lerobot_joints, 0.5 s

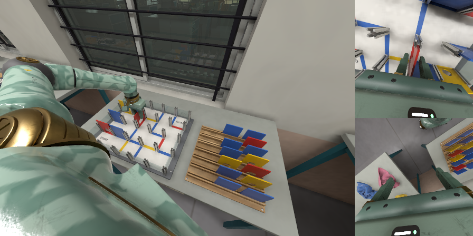R joints 115 -20 68 96 3 154 30, 403 -412 461, 0 0 -100, 0 100 0, 110. L joints 112 88 -134 96 107 -71 47, 356 543 74, 0 0 -100, -33 94 0, 28. Torso joints 325. Base. Head 41 48. Camera 131 52 592, 51 44 -74, 65 -76 0
{"right_j1.pos": 114.9, "right_j2.pos": -20.1, "right_j3.pos": 67.6, "right_j4.pos": 96.5, "right_j5.pos": 2.9, "right_j6.pos": 154.3, "right_j7.pos": 30.0, "right_grip.pos": 100, "left_j1.pos": 111.9, "left_j2.pos": 87.9, "left_j3.pos": -133.8, "left_j4.pos": 96.1, "left_j5.pos": 107.1, "left_j6.pos": -71.2, "left_j7.pos": 47.4, "left_grip.pos": 26, "t1.pos": 324.8, "forward.pos": 0.0, "left.pos": 0.0, "turn_left.pos": 0.0, "pan.pos": 40.6, "tilt.pos": 47.6}

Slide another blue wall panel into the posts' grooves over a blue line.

{"right_j1.pos": 114.9, "right_j2.pos": -20.1, "right_j3.pos": 67.6, "right_j4.pos": 96.4, "right_j5.pos": 2.9, "right_j6.pos": 154.3, "right_j7.pos": 30.0, "right_grip.pos": 100, "left_j1.pos": 116.3, "left_j2.pos": 92.9, "left_j3.pos": -126.1, "left_j4.pos": 100.8, "left_j5.pos": 111.2, "left_j6.pos": -86.7, "left_j7.pos": 52.2, "left_grip.pos": 26, "t1.pos": 324.8, "forward.pos": 0.0, "left.pos": 0.0, "turn_left.pos": 0.0, "pan.pos": 40.5, "tilt.pos": 47.6}
